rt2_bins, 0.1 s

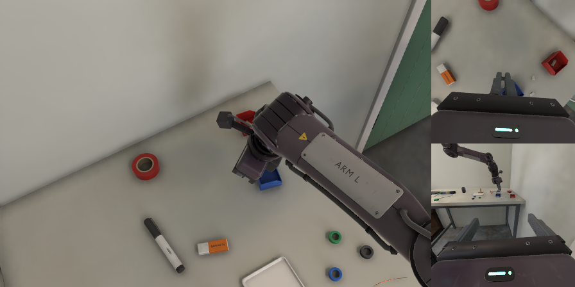R 451 -83 110, -7 100 -7, 99 8 10, 110. L 364 615 68, 26 27 -93, 72 -70 0, 7. Camera -51 748 825, 54 -11 -83, -30 -95 -7

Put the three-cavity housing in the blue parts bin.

0 128 128 128 128 128 128 0 124 121 128 128 128 113 255
